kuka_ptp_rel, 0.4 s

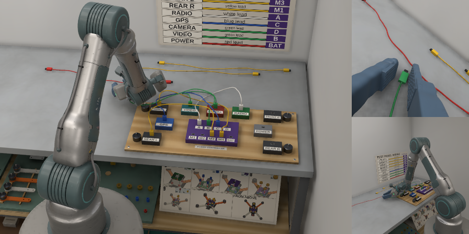R joints 35 36 123 126 46 11, 603 -228 800, 86 11 -49, 20 -97 13, 23. Torso joints 27. Base. Camera -950 -66 1964, 74 -17 -65, -24 -97 -3

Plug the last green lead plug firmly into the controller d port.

PTP_REL {A1 0.11, A2 0.25, A3 -0.26, A4 -0.24, A5 0.14, A6 0.23}
GRIP(0.3)
